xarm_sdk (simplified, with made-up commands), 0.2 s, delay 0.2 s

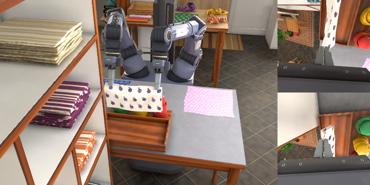R 650 -129 260, 39 0 -92, -92 0 -39, 2. L 649 81 261, 39 0 -92, -92 0 -39, 2. Base. Camera 1716 233 940, -82 -18 -55, -20 98 -2
right.set_servo_cartesian([649.9, -128.7, 259.5, -156.8, 0.1, -90.1])
right.set_gripper_position(15)
left.set_servo_cartesian([649.2, 81.3, 260.7, -156.9, 0.0, -90.1])
left.set_gripper_position(16)
base.move(0.0, 0.0, 0.0)

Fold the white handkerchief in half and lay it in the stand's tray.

right.set_servo_cartesian([701.8, -128.6, 219.7, -153.4, 0.3, -90.1])
right.set_gripper_position(0)
left.set_servo_cartesian([701.4, 81.1, 220.5, -153.3, -0.1, -90.1])
left.set_gripper_position(0)
